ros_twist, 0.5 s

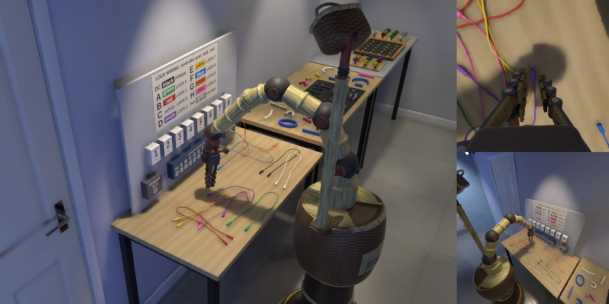R 607 260 87, 1 10 -99, 98 -19 -1, 20. Base. Camera -832 1452 1453, 62 -57 -54, -67 -74 1

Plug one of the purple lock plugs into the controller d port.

twist: {linear: {x: 0.001, y: 0.010, z: -0.110}, angular: {x: 0.00, y: 0.01, z: 0.07}}
gripper: {position: 0.020}
cmd_vel: {linear: {x: 0.000, y: 0.000}, angular: {z: 0.000}}
